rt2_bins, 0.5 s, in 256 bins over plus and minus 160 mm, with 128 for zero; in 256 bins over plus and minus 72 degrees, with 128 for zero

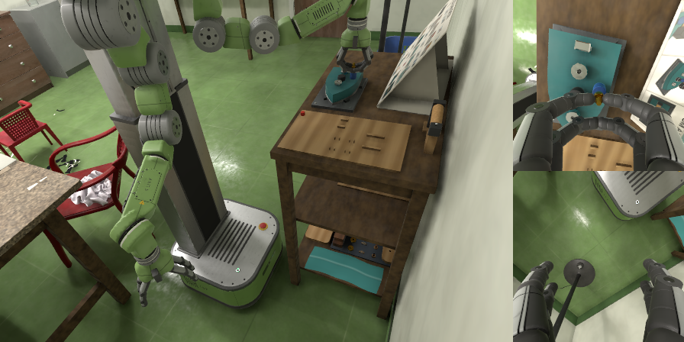R 175 -429 689, 0 0 -100, 60 80 0, 126, tips 18 -74 147, 18 74 147, -18 74 147, -18 -74 147. L 458 405 953, -1 2 -100, 98 18 -1, 8, tips 19 12 130, 18 -12 130, -18 -5 130, -18 6 130. Base. Camera 692 -651 1483, -42 61 -67, 88 45 -14

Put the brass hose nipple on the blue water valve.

0 128 128 128 128 128 128 0 128 128 128 128 128 128 128 128 128 128 128 128 128 128 121 128 128 128 255 128 128 128 128 128 128 128 128 128 128 128 128 128 128 128
